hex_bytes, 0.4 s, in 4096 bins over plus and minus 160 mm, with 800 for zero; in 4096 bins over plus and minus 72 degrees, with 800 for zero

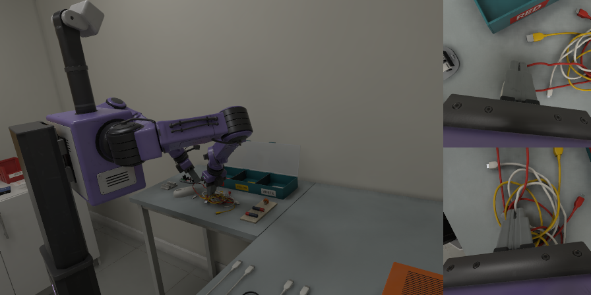R -109 527 1213, -26 90 35, 80 0 60, 2. L -178 517 1358, 40 91 11, 26 0 -97, 1. Base. Camera 573, -3 26 96, 99 12 0

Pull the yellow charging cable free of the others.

800800800800800800FFF81F7647E9800800800FFA800800800
